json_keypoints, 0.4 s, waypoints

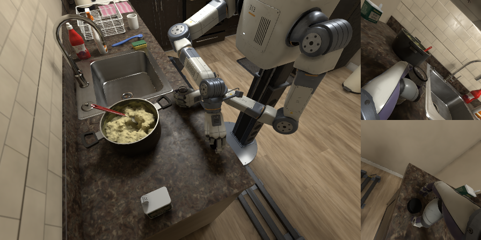R 414 251 40, 0 1 -100, 27 96 0, 67, tips 15 7 124, 23 89 125, 6 89 125, -10 40 66, -21 39 59. L 468 -66 59, 59 -80 -13, -81 -59 -5, 0, tips 17 -39 120, 21 -52 122, 4 -45 121, -12 -48 121, -27 -63 109. Camera 680 530 648, -23 -57 -79, -92 39 -2
{"right": {"points": [414.4, 250.8, 160.0, 402.2, 209.5, 39.9, 425.5, 293.3, 40.2], "thumb": [15.4, 6.8, 124.1], "index": [23.4, 88.5, 125.4], "middle": [6.0, 89.1, 125.3], "ring": [-10.1, 40.0, 66.1], "little": [-21.3, 38.9, 59.3]}, "left": {"points": [397.1, 29.6, 75.4, 459.5, -72.0, 58.8, 475.7, -60.3, 59.8], "thumb": [16.6, -39.4, 120.1], "index": [20.7, -52.2, 121.9], "middle": [4.1, -45.4, 120.6], "ring": [-11.5, -47.7, 120.5], "little": [-27.3, -63.0, 109.2]}}

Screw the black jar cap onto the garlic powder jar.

{"right": {"points": [413.8, 250.8, 137.5, 403.8, 216.8, 17.3, 423.0, 286.2, 17.6], "thumb": [15.4, 13.6, 124.1], "index": [23.4, 80.4, 125.4], "middle": [5.9, 81.0, 125.4], "ring": [-10.1, 40.0, 66.6], "little": [-20.9, 38.9, 59.5]}, "left": {"points": [397.0, 29.6, 73.6, 459.5, -72.0, 57.2, 475.6, -60.2, 58.2], "thumb": [18.7, -65.4, 108.5], "index": [19.9, -39.5, 116.8], "middle": [4.3, -44.5, 120.0], "ring": [-11.3, -45.9, 119.9], "little": [-27.8, -61.2, 109.0]}}
